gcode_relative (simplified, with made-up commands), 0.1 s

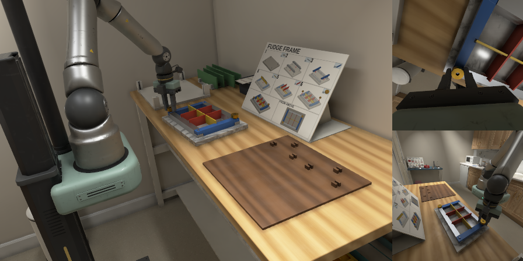R 370 320 62, 0 0 -100, 54 -84 0, 29. Camera 32 -884 513, 31 85 -42, 91 -39 -12

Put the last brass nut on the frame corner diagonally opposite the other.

G91 G1 X0.0 Y0.0 Z0.0 A0.0 B0.0 C0.0 S19.2
